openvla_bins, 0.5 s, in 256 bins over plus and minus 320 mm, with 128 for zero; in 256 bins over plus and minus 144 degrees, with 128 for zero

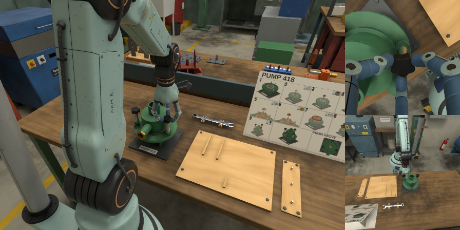R -20 8 786, 2 79 61, -8 61 -79, 30, tips 0 -22 146, 19 11 146, -21 10 146. Base. Camera 653, -2 -79 -61

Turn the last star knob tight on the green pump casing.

128 124 125 128 116 119 75 128 124 129 133 131 129 124 131 129 128 128 128
